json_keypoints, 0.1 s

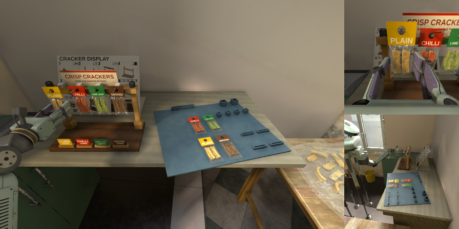R 832 219 180, 94 -35 0, -35 -94 0, 57. Base. Head -20 36. Camera 238 -30 492, 76 -28 -59, -34 -94 0
{"arm": {"points": [719.2, 260.7, 180.6, 845.0, 254.9, 180.4, 818.4, 183.1, 180.2]}, "base": [0.0, 0.0, 0.000], "head": [-0.349, 0.628]}

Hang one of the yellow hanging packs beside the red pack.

{"arm": {"points": [733.2, 255.4, 178.5, 858.9, 249.4, 178.4, 832.7, 178.4, 178.2]}, "base": [0.3, 0.1, 0.000], "head": [-0.352, 0.628]}
